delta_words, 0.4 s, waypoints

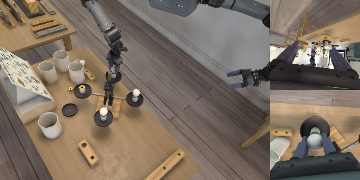R -26 927 915, 0 100 1, 80 1 -59, 42. L 679 796 777, -76 62 20, -26 0 -97, 94. Base. Camera 1145, 10 77 63, 99 -12 0

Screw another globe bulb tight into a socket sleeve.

R down 1 near 1 cw 6 open 13 L right 0 tipaway 0 open 1 B500500500
